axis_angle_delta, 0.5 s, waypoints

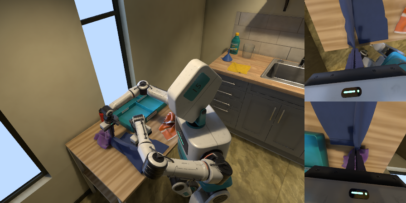R 562 -339 110, 8 -10 -99, 80 60 0, 5. L 357 -77 196, 0 0 -100, -80 -60 0, 3. Base. Camera 381 639 1132, -11 -78 -62, -98 20 -7

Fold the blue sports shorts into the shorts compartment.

right position: 1.6 2.6 0.0; rotation: -0.12 -0.10 0.99 2.9; gripper: 0.0
left position: 0.3 1.6 0.0; rotation: 0.08 -0.01 1.00 2.9; gripper: 0.5
base: 0.0 0.0 -3.4
